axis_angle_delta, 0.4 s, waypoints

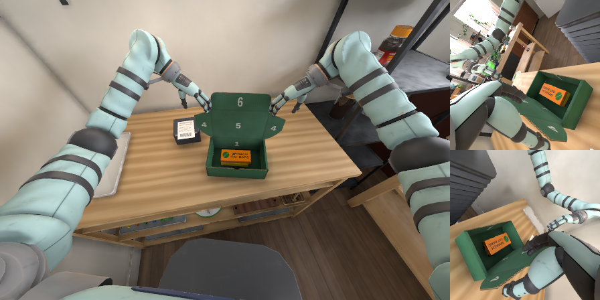R 562 -146 1046, 12 9 -99, -30 95 6, 63, tips 13 2 105, 18 77 106, 4 77 105. L 555 155 1047, 12 -9 -99, 25 97 -5, 75, tips 13 4 105, 18 -83 105, 3 -83 106. Base. Head 6 46. Camera 133 8 1372, 60 7 -79, 10 -99 -1

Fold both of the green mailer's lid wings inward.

right position: 1.9 2.3 -3.2; rotation: 0.12 0.04 0.99 7.9; gripper: 6.3; thumb: 0.0 0.0 0.0; index: 0.0 0.0 0.0; middle: 0.0 0.0 0.0
left position: 2.2 -2.3 -3.2; rotation: -0.12 0.02 -0.99 7.6; gripper: 6.4; thumb: 0.0 -0.6 0.0; index: 0.0 0.6 0.0; middle: 0.0 0.6 0.0
base: 0.0 0.0 0.0
head: 0.1 0.0
